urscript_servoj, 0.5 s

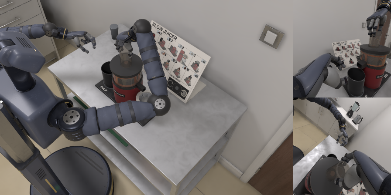R joints 92 41 -59 96 111 -88 -23, 488 -115 349, 2 0 -100, 10 99 0, 49, tips 15 12 124, 23 76 125, 6 76 125, -10 43 56, -22 42 51. L joints 55 72 -56 124 90 -28 32, 482 134 232, 3 -69 -72, -88 32 -35, 28, tips 15 -25 124, 24 -68 126, 6 -68 125, -10 -40 66, -22 -39 60. Torso joints 635. Base. Camera -186 -764 1245, 47 36 -80, 62 -79 1
servoj([1.6102, 0.7139, -1.0233, 1.6699, 1.9367, -1.5379, -0.4064]) # right
rq_move(125) # right
set_thumb([0.015, 0.012, 0.124]) # right
set_index([0.023, 0.076, 0.125]) # right
set_middle([0.006, 0.076, 0.125]) # right
set_ring([-0.010, 0.043, 0.056]) # right
set_little([-0.022, 0.042, 0.051]) # right
servoj([0.9620, 1.2502, -0.9774, 2.1724, 1.5652, -0.4894, 0.5544]) # left
rq_move(181) # left
set_thumb([0.015, -0.025, 0.124]) # left
set_index([0.024, -0.068, 0.126]) # left
set_middle([0.006, -0.068, 0.125]) # left
set_ring([-0.010, -0.040, 0.066]) # left
set_little([-0.022, -0.039, 0.060]) # left
set_torso([0.635])
set_base([0.000, 0.000, 0.0000])

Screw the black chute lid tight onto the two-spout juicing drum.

servoj([1.7497, 0.7747, -1.1777, 1.9713, 1.4735, -1.5016, 0.6868]) # right
rq_move(164) # right
set_thumb([0.020, 0.068, 0.101]) # right
set_index([0.020, 0.045, 0.116]) # right
set_middle([0.005, 0.047, 0.114]) # right
set_ring([-0.010, 0.044, 0.055]) # right
set_little([-0.021, 0.042, 0.051]) # right
servoj([0.9623, 1.2473, -0.9775, 2.1672, 1.5698, -0.4912, 0.5494]) # left
set_little([-0.021, -0.039, 0.059]) # left
set_base([0.000, 0.000, 0.0001])
